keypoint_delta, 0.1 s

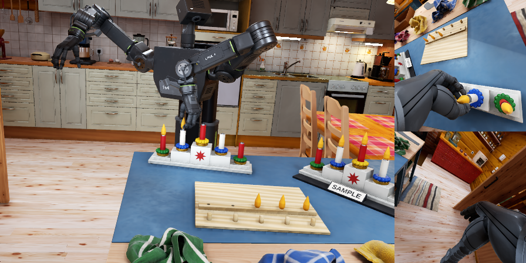R -483 144 1355, 0 100 0, -42 0 -91, 81, tips 13 -10 103, 18 89 104, 3 90 105, -11 90 102, -24 88 86. L -28 321 1265, -24 93 29, -59 -38 72, 14, tips 13 -25 104, 20 -52 104, 5 -52 104, -8 -34 54, -18 -33 48. Base. Camera 480, 2 26 96, 100 -7 0

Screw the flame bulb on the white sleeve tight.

R500500500500500500500500500 L485499490544506509515495523t501487496i499505499m500504500r500500498l501500499 B500500500
